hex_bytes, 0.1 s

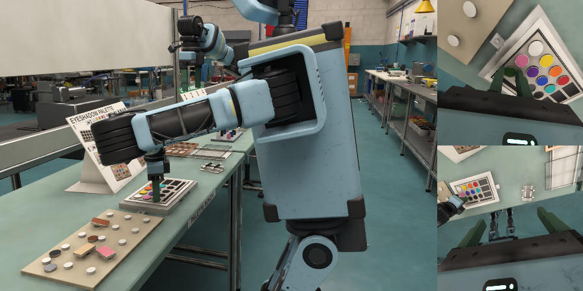R -98 111 1243, 0 100 0, 31 0 95, 110. L -197 428 979, 0 100 1, -22 -1 97, 25. Base. Camera 467, 0 26 97, 100 0 0

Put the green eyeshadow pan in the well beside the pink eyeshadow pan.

8008008008008008000007FF800806800800800CC7800800800
